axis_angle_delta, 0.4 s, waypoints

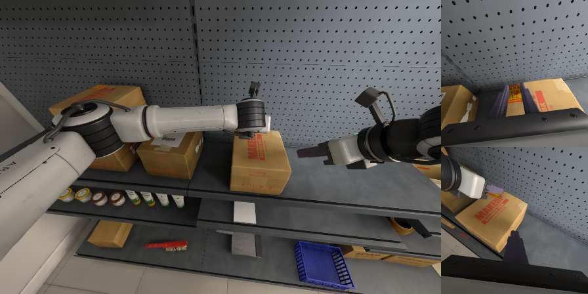R 488 -212 1070, 61 27 -74, 40 -92 0, 0. L 633 -41 1053, 77 -3 -63, -4 -100 0, 30. Base. Head 5 41. Camera 153 7 1372, 75 6 -66, 8 -100 0

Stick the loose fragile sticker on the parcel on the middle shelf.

right position: 0.1 0.0 -0.2; rotation: 0.06 1.00 0.00 0.1
left position: -1.0 -0.1 1.5; rotation: 0.24 0.96 -0.13 1.0
head: -0.1 -0.1
